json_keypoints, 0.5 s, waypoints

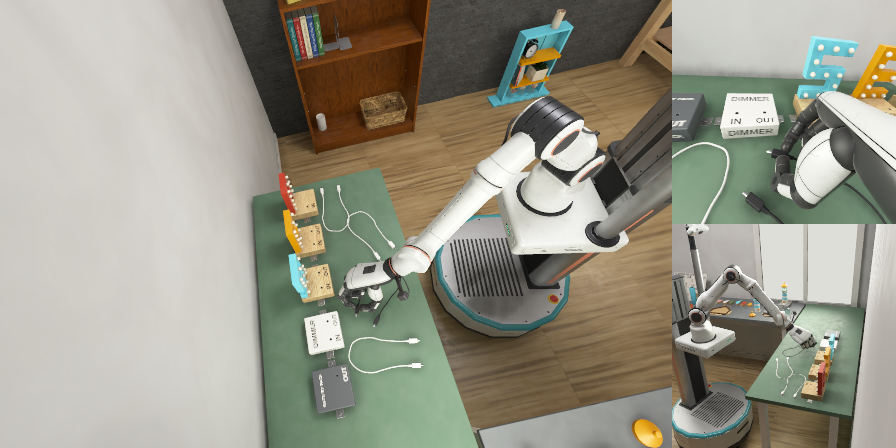R 699 358 806, 18 42 -89, 96 -26 7, 0, tips 24 51 154, 26 79 157, 9 64 89, -14 61 80, -31 59 73. Base. Camera 640 627 1818, 12 -50 -86, -99 -2 -12
{"arm": {"points": [678.3, 307.4, 912.6, 689.7, 360.2, 805.0, 709.0, 355.0, 806.4], "thumb": [24.2, 51.0, 153.9], "index": [25.9, 79.4, 156.6], "middle": [9.2, 64.0, 89.4], "ring": [-14.0, 60.9, 79.8], "little": [-31.0, 59.2, 72.8]}, "base": [0.0, 0.0, 0.000]}

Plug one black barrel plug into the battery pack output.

{"arm": {"points": [675.3, 345.7, 945.1, 695.3, 381.4, 831.8, 714.5, 381.7, 837.1], "thumb": [26.5, 67.1, 146.9], "index": [28.9, 63.3, 147.5], "middle": [9.2, 64.0, 89.3], "ring": [-14.1, 61.4, 79.3], "little": [-30.1, 59.2, 72.9]}}
